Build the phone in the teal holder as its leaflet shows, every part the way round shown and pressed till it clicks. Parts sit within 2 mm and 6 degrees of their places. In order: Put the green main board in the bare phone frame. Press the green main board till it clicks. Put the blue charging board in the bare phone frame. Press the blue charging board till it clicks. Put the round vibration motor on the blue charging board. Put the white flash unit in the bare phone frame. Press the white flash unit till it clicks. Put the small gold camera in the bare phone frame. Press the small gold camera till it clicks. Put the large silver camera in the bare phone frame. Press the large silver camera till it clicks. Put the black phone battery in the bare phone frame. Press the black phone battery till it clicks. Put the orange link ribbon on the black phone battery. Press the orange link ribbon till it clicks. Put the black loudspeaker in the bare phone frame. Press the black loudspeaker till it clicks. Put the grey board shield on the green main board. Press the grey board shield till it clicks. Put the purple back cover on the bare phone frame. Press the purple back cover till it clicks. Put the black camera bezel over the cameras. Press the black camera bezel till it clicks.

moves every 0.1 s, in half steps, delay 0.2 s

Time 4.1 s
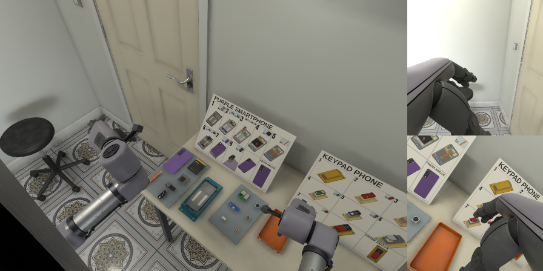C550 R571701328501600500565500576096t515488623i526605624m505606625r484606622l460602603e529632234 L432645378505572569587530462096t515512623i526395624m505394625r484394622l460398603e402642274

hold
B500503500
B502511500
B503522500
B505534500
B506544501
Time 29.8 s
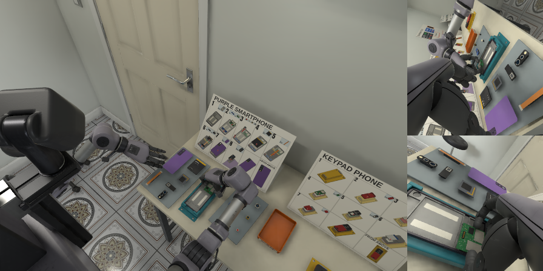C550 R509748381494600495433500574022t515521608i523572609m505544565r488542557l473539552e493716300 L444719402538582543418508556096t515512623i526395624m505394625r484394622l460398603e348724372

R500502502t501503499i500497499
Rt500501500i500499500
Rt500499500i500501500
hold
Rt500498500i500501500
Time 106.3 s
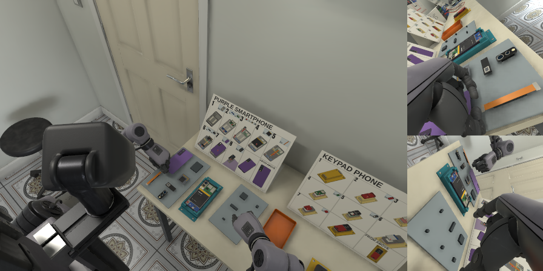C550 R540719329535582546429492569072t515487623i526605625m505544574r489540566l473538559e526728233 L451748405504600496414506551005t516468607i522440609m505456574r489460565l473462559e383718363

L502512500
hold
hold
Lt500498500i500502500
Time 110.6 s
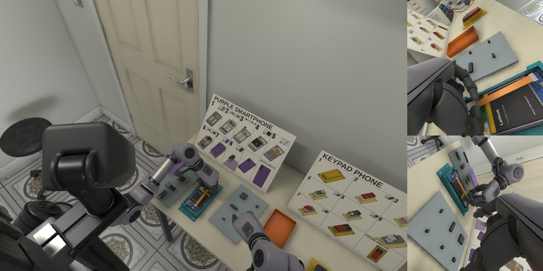C550 R540719329535582546429492569072t515487623i526605625m505544574r489540566l473538559e526728233 L506746378504600496412505547001t515466608i522443609m505455565r488458558l472461553e427724347

L502514500
L502510500502504502500
hold
hold
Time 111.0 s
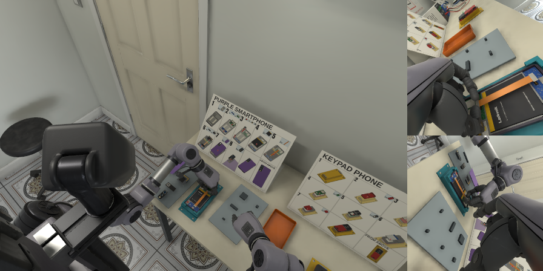C550 R540719329535582546429492570072t515487623i526605625m505544574r489540566l473538559e526728233 L507748378503600498414504551001t515466608i522443609m505455565r488458558l472461553e428724346

hold
hold
L500502500t500497499i500503499
Lt500499500i500501500
Lt500501500i500499500
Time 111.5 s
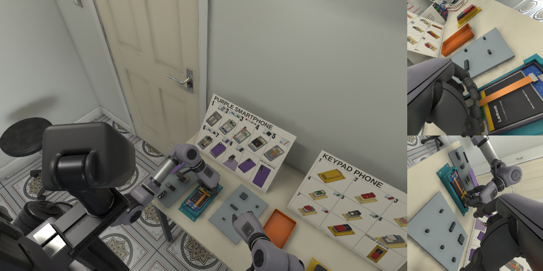C550 R540719329535582546429492569072t515487623i526605625m505544574r489540566l473538559e526728233 L506749378502600498414503551001t515466608i522443609m505455565r488458558l472461553e428724347

hold
Lt500502500i500498500
Li500497500m500501504r500501503l500501502
Lm500500506r500501505l500501504
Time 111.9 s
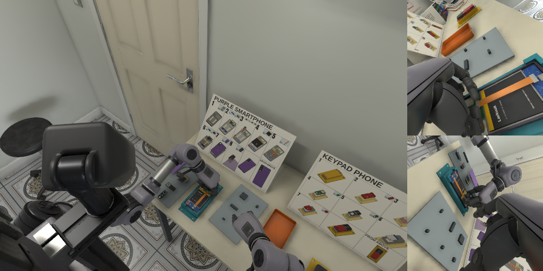C550 R540719329535582546429492569072t515487623i526605625m505544574r489540566l473538559e526728233 L506749378502600498414503551003t515467608i522442610m505455565r488458558l472461553e428724346

Lm500501507r500502506l500501505
Lm500500505r500501505l500501504
L500496500m500500504l500501503
L500490500m500500502r500500502
L500484502l500500501
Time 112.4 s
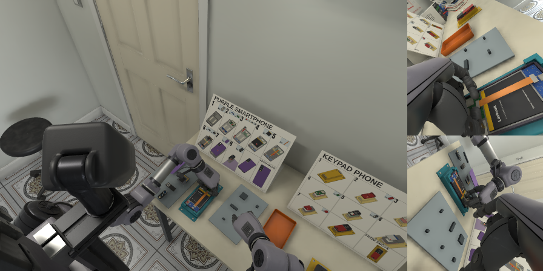C550 R540719329535582546429492569072t515487623i526605625m505544574r489540566l473538559e526728233 L506749378502600498414503551005t515468608i522440610m505456572r489460564l473462558e428724347

L500482500
L500488500
hold
hold
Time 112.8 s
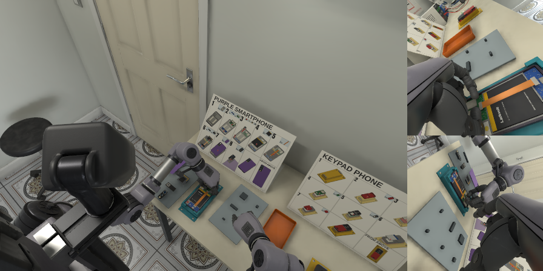C550 R540719329535582546429492569072t515487623i526605625m505544574r489540566l473538559e526728233 L506746378502600498414503551005t515468608i522440610m505456574r489460566l473463559e429723347

L493500487496500496500
L486500473491498489500
L478502454485494485500
L477504448484494482500
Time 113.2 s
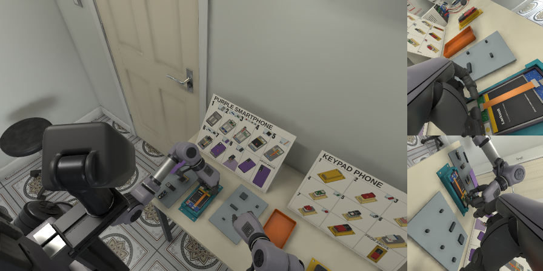C550 R540719329535582546429492569072t515487623i526605625m505544574r489540566l473538559e526728233 L506745377504600497414505551005t515468608i522440610m505456574r489460566l473463559e427725345

L482508458485496485500
L490510479491498491500
L497510492496498496500
L500508498
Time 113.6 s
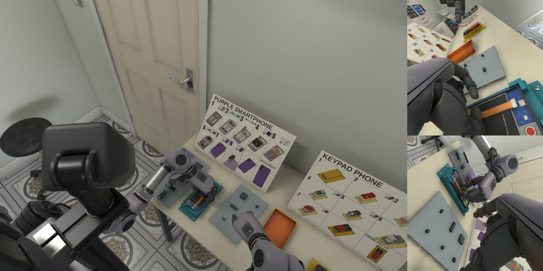C550 R540719329535582546429492569072t515487623i526605625m505544574r489540566l473538559e526728233 L502746367515598487414520547005t515468608i522440610m505456574r489460566l473463559e420731339

L500508498
L500510500
L500510500
L500510500
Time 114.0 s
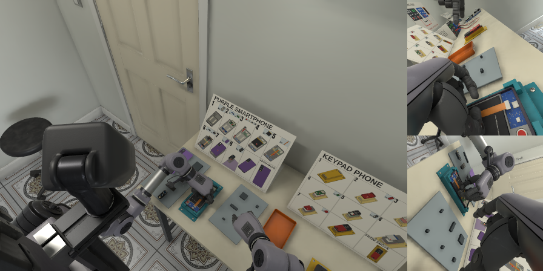C550 R540719329535582546429492569072t515487623i526605625m505544574r489540566l473538559e526728233 L502748367517598487414521546004t515467608i522440610m505456574r489460566l473463559e419731339

L500510498t500501502
L500508498
L500498498
L498486500t499502503
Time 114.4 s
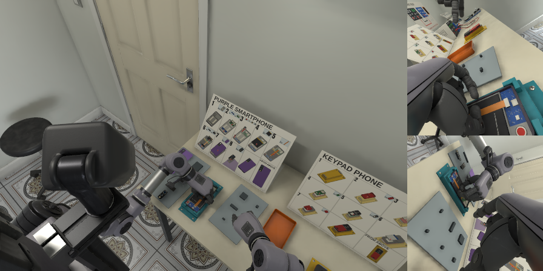C550 R540719329535582546429492569072t515487623i526605625m505544574r489540566l473538559e526728233 L502748367517598487414521546003t516466607i522440610m505456574r489460566l473463559e419731339

L489472511t499503502
L482466522t500501500
L484476521t500500499
hold
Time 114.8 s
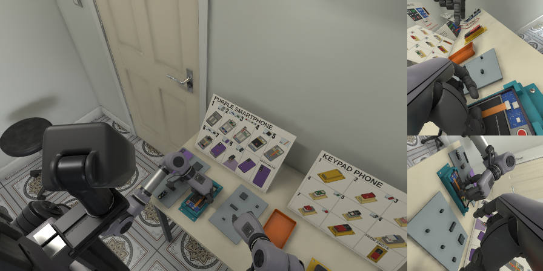C550 R540719329535582546429492569072t515487623i526605625m505544574r489540566l473538559e526728233 L500744369517598487414521546005t515468610i522440610m505456574r489460566l473463559e418730342

hold
L500500500
L496498504t500501500i500498500
L479488510502502502500t500505500i500495500
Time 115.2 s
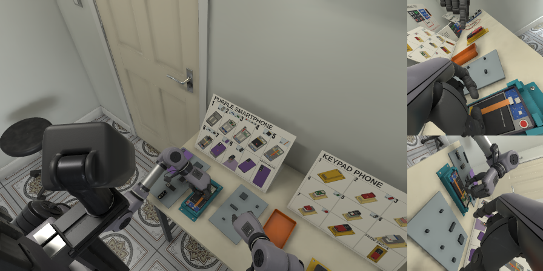C550 R540719329535582546429492570072t515487623i526605625m505544574r489540566l473538559e526728233 L499743370517598487414521546005t515468609i522440610m505456574r489460566l473463559e418730343

L460480516505504507500t500508500i501491500
L435482530507504509500t500511500i501489500
L416492538509504511500t500511501i501489500
L404502541509506511500t500512503i501489503
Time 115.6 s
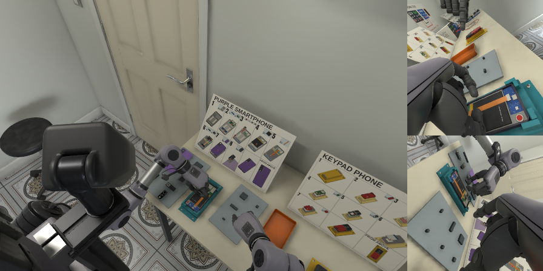C550 R540719329535582546429492569072t515487623i526605625m505544574r489540566l473538559e526728233 L494740372514598489414518548014t515473609i523433610m505456574r489460566l473463559e413729346

L404510541509506511500
L412518538507506511500
L425522533507506511500
L443526525505504509500
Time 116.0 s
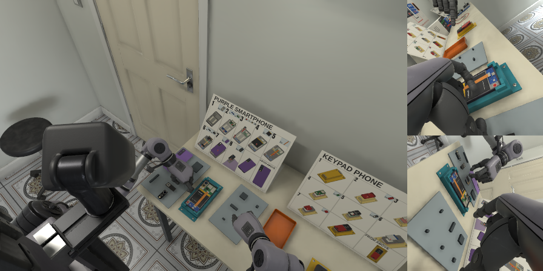C550 R540719329535582546429491569072t515487623i526605625m505544574r489540566l473538559e526728233 L475741381507600495415508552033t515486611i524421612m505456574r489460566l473463559e398727353

L466524515504502504500
L485516507
L496508502502500502500
hold
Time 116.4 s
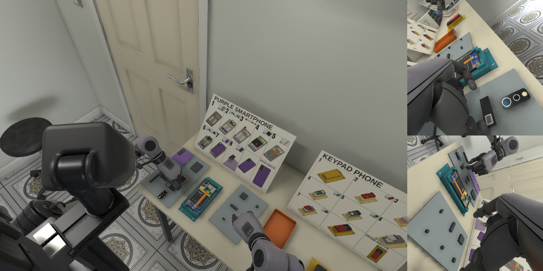C550 R540719329535582546429491569072t515487623i526605625m505544574r489540566l473538559e526728233 L464746386502600498416503554034t515487612i524421613m505456574r489460566l473463559e390726354

hold
L502504500
L502512500
L500520500
